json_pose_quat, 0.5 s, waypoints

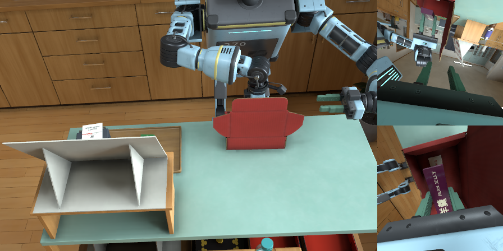R 517 -13 108, 1 0 -100, 100 -3 1, 40. L 601 191 227, -4 -100 1, 100 -4 -1, 40. Base. Camera 1599 -212 1184, -70 -3 -72, 1 100 -6
{"right": {"position": [0.517, -0.013, 0.108], "rotation": [0.003, 0.717, 0.697, 0.003], "gripper": 0.040}, "left": {"position": [0.601, 0.191, 0.227], "rotation": [0.491, 0.506, 0.490, -0.512], "gripper": 0.040}, "base": [0.000, 0.000, 0.000]}

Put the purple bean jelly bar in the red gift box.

{"right": {"position": [0.519, -0.014, 0.038], "rotation": [0.003, 0.718, 0.696, 0.003], "gripper": 0.031}}
